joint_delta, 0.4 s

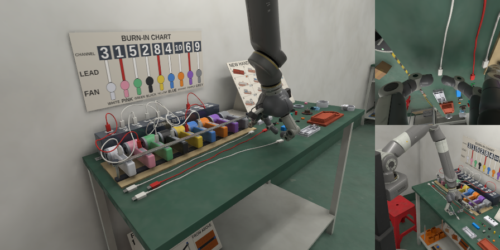R joints 10 60 -27 117 21 8 -8, 374 -342 38, -15 -32 -94, 76 -64 10, 16, tips 0 -21 158, 30 118 162, 0 19 160, -30 124 157. Torso joints 904. Base. Camera 325 423 341, 45 -83 -33, -89 -45 -7

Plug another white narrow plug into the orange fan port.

R497505497489501496503499t500500500i500506494m500500501r500500500 B500500500
